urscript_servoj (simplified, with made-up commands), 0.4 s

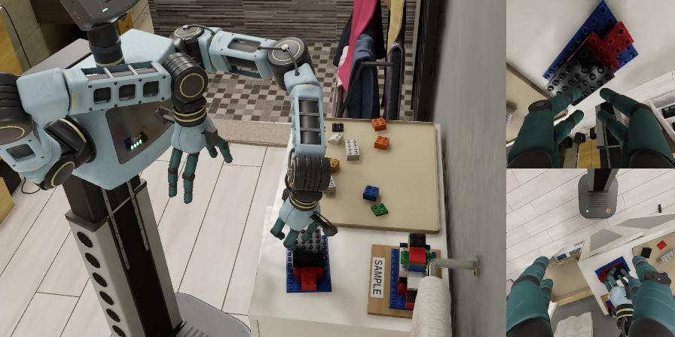R joints 157 29 -124 117 -36 77 153, 339 -86 285, 0 0 -100, 0 100 0, 112, tips 19 -66 131, 19 66 131, -19 66 131, -19 -66 131. L joints 97 8 -107 68 -67 88 -47, 474 24 77, -25 7 -97, -23 -97 -1, 23, tips 18 20 131, 19 -19 132, -19 -18 131, -19 18 131. Torso joints 796. Base. Camera 984 -759 1062, -47 61 -64, 83 55 -8
right: servoj([2.7346, 0.4986, -2.1566, 2.0370, -0.6304, 1.3371, 2.6752])
right: rq_move(0)
right: set_thumb([0.019, -0.066, 0.131])
right: set_index([0.019, 0.066, 0.131])
right: set_middle([-0.019, 0.066, 0.131])
right: set_ring([-0.019, -0.066, 0.131])
left: servoj([1.6864, 0.1411, -1.8761, 1.1945, -1.1761, 1.5397, -0.8124])
left: rq_move(203)
left: set_thumb([0.018, 0.020, 0.131])
left: set_index([0.019, -0.019, 0.132])
left: set_middle([-0.019, -0.018, 0.131])
left: set_ring([-0.019, 0.018, 0.131])
set_torso([0.796])
set_base([0.000, 0.000, 0.0000])

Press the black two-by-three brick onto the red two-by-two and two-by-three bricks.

right: servoj([2.7352, 0.4979, -2.1554, 2.0353, -0.6289, 1.3393, 2.6749])
left: servoj([1.7910, 0.4446, -1.9210, 1.5891, -1.1636, 1.4881, -0.6938])
left: rq_move(167)
left: set_thumb([0.018, 0.027, 0.131])
left: set_index([0.019, -0.028, 0.131])
left: set_middle([-0.019, -0.028, 0.131])
left: set_ring([-0.019, 0.028, 0.131])
set_torso([0.795])
set_base([0.000, 0.000, 0.0003])
